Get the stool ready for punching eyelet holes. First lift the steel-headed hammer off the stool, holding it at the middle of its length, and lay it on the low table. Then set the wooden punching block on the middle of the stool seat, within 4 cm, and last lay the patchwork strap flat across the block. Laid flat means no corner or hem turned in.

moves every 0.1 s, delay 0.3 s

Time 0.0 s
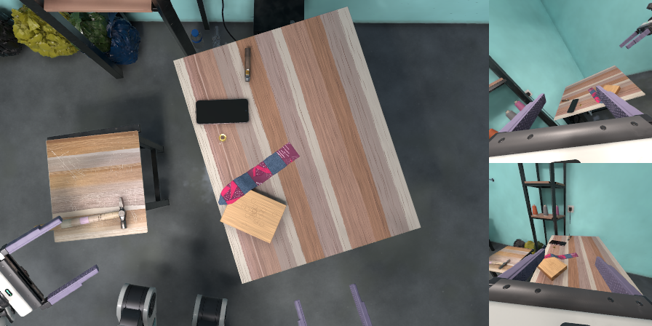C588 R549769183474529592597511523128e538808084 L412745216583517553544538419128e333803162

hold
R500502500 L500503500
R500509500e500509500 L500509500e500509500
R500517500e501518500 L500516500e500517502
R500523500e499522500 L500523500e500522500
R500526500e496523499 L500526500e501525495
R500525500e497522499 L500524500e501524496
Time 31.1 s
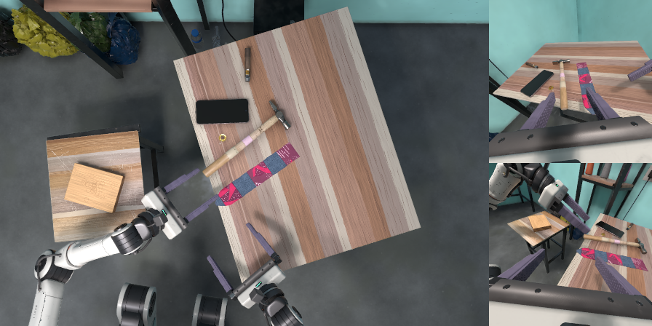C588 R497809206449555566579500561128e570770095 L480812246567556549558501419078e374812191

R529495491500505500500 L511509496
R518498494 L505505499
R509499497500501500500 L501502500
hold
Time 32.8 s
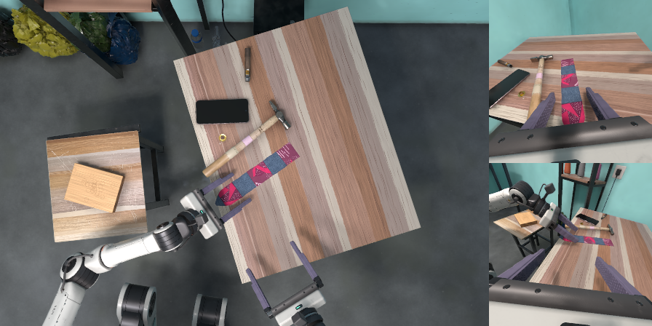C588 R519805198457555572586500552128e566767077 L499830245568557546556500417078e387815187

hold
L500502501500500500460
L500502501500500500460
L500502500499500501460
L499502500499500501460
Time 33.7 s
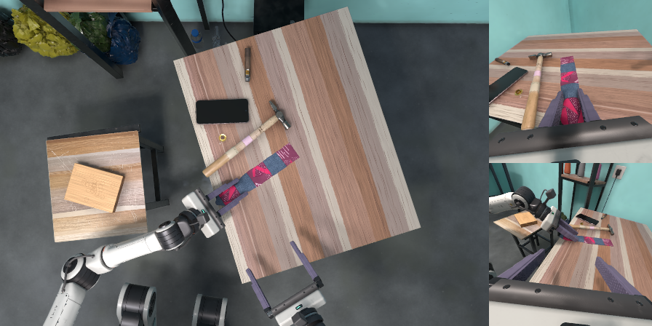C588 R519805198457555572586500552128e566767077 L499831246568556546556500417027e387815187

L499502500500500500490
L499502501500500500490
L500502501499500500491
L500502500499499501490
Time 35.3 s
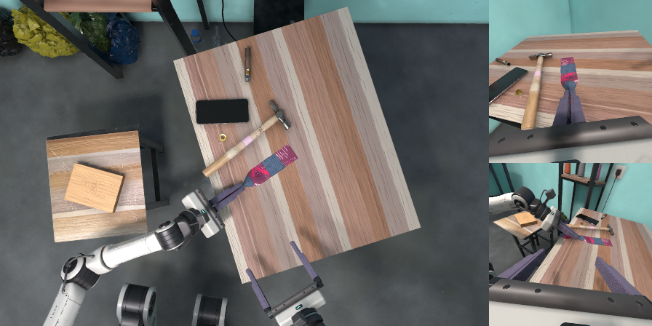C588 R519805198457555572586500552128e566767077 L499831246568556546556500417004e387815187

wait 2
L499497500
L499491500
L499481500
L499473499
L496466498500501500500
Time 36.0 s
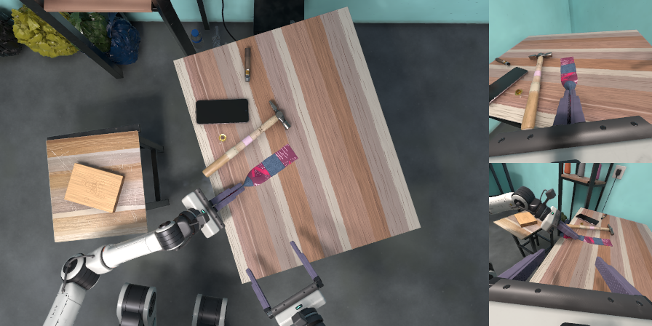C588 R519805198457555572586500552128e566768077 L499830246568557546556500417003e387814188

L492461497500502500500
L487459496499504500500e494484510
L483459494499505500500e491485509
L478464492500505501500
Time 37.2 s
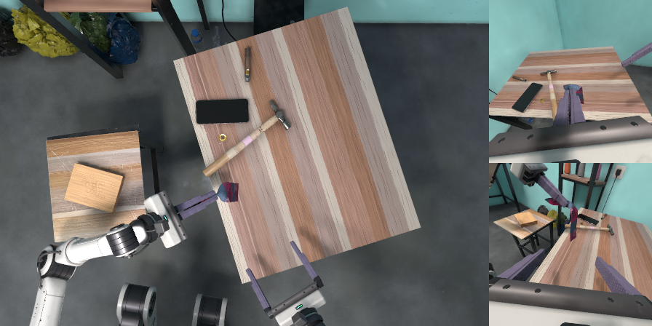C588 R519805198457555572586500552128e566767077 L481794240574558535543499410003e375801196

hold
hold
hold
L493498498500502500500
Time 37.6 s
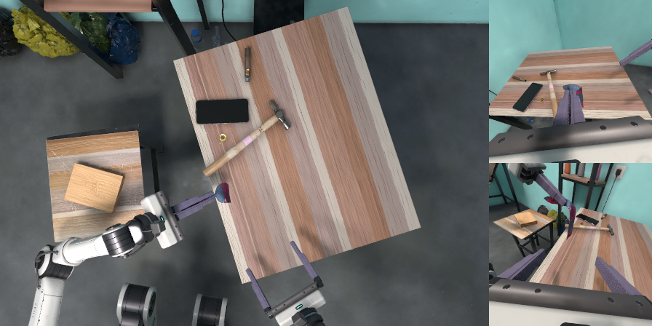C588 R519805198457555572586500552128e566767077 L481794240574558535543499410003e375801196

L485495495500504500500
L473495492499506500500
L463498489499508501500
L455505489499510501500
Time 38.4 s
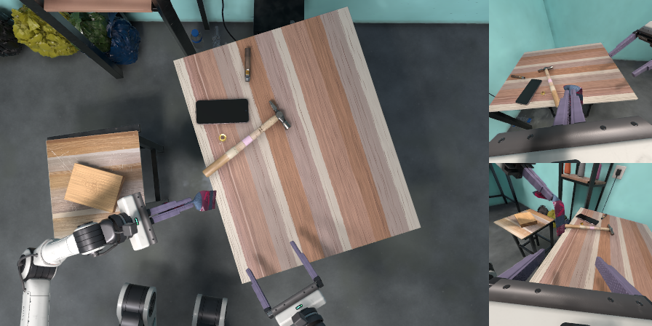C588 R519805198457555572586500552128e566768077 L461793235578558524530499405003e356804192

L458532508500512501500
L459532509500512501500
L459532508500513501500
L458532507501513501500
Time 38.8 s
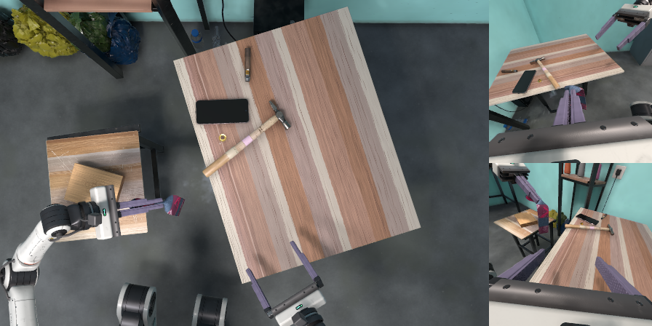C588 R519805198457555572586500552128e566768077 L441805236580559508511499401003e344809185

L456531506501512501500
L454528506500508501500e492500494
L453525505500504501500
L453524505501502501500
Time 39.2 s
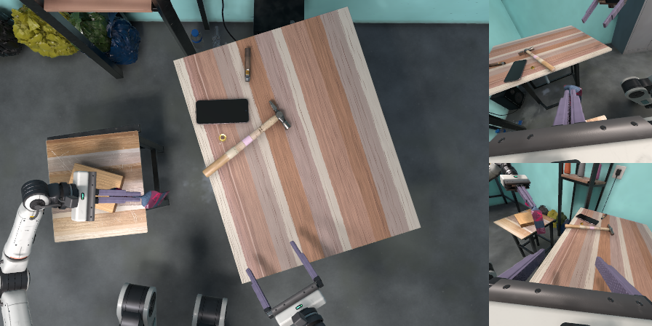C588 R519805198457555572586500552128e566768077 L423819240580559493492500400003e339809182

L453523506
L452523506
L452523506
L455524506
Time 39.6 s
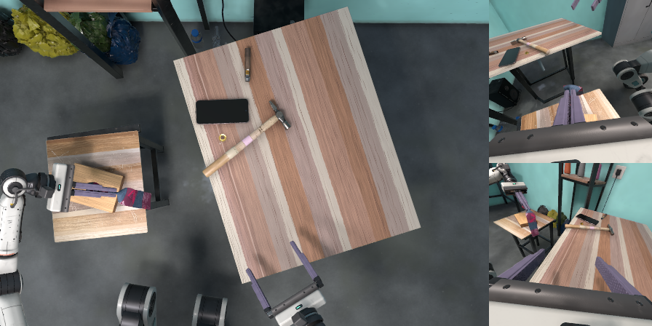C588 R519805198457555572586500552128e566768077 L399831243580560489486500401003e333808179

L458525506
L466522505
L475517503
L484512502
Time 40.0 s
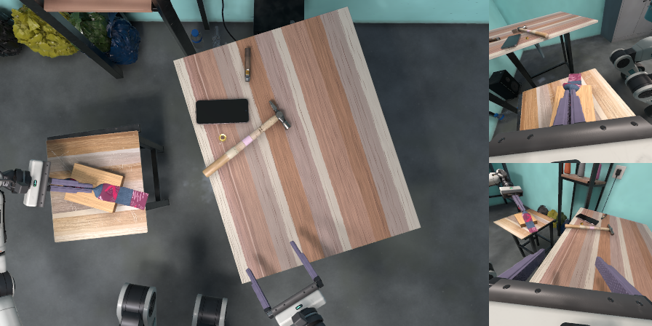C588 R519805198457555572586500552128e566768077 L381841246580559489486500401003e331805179

L490508501500500501540
L495504501500500501540
L498502500500500500540
L500500500500501500540
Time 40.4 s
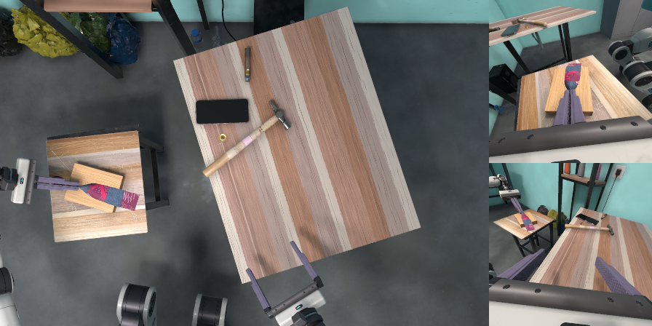C588 R519805198457555572586500552128e566768077 L371847248579560489486500401003e332803182

L500500500500501500540
L500500500500500500540
L500500500500500500533
hold
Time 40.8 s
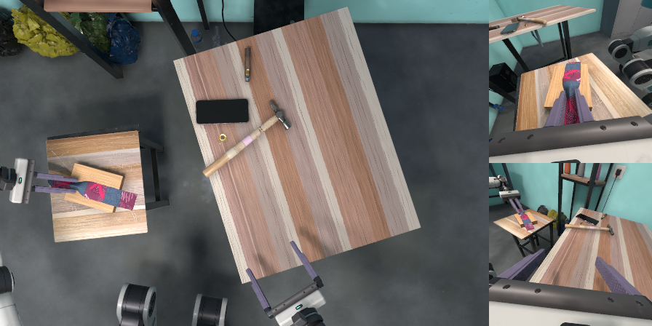C588 R519805198457555572586500552128e566768077 L370848248579560488485500401043e333802182

hold
hold
hold
hold
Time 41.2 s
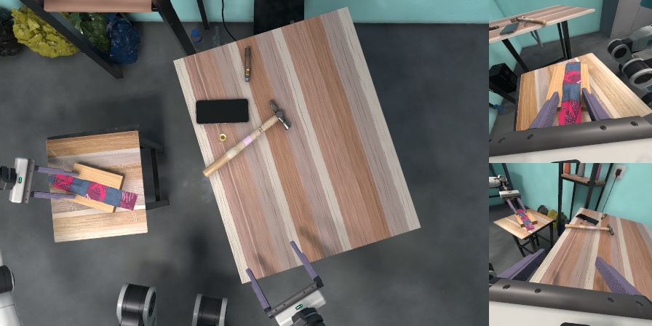C588 R519805198457555572586500552128e566768077 L370848248579560488485500401076e333802182

hold
hold
hold
hold
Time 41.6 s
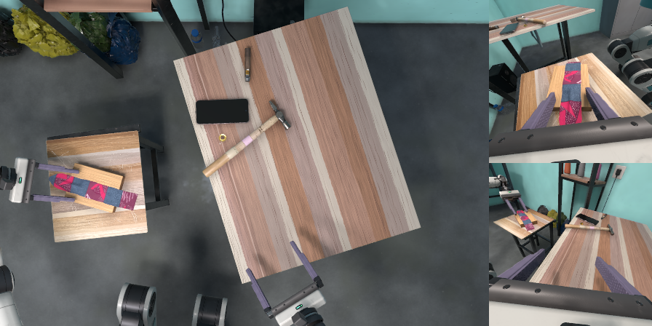C588 R519805198457555572586500552128e566768077 L370848248579560488485500401076e333802182

L500494500
L500486500
L499477500500499500500
L497469500500497500500
L491462500500495500500
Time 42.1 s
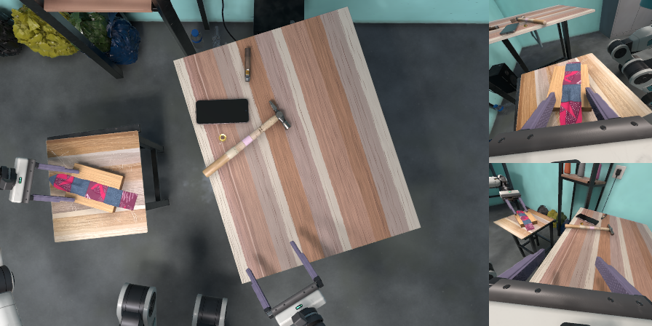C588 R519805198457555572586500552128e566768077 L370845248579560488485500401076e332802182

L486459499499492500500
L484463498500491500500
L485471496500492500500e485497487
L489480497500495499500
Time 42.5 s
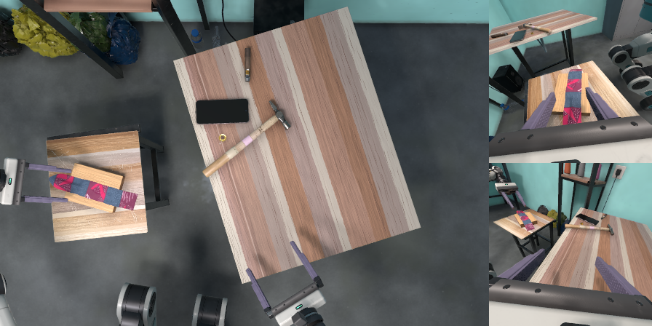C588 R519805198457555572586500552128e566768077 L366829248580560495493500400076e325799178

L493488498500497499500
L496495499
hold
hold
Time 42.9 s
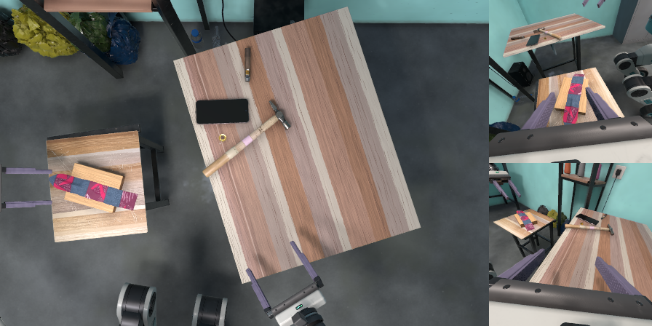C588 R519805198457555572586500552128e566768077 L361820247580560502502500400076e320797173

hold
hold
hold
hold
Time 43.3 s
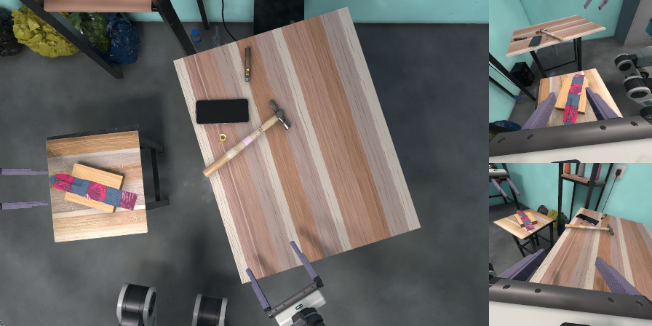C588 R519805198457555572586500552128e566768077 L361819246580560502503500400076e320797173

hold
hold
hold
hold
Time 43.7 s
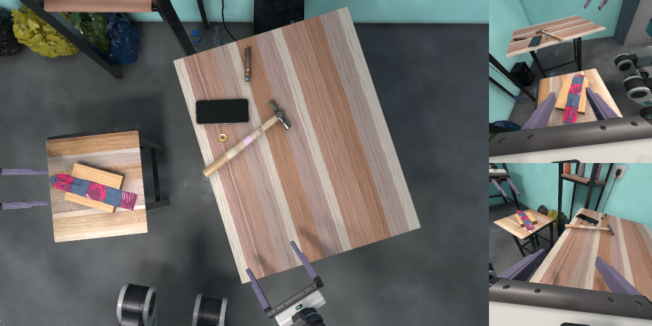C588 R519805198457555572586500552128e566768077 L361819246580560502502500400076e320797173

hold
hold
hold
hold
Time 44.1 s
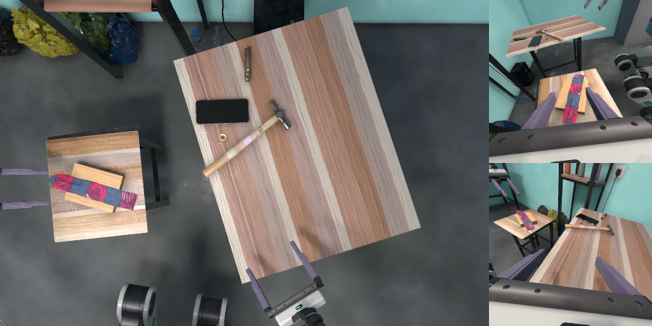C588 R519805198457555572586500552128e566768077 L361819246580560502502500400076e320797173

done
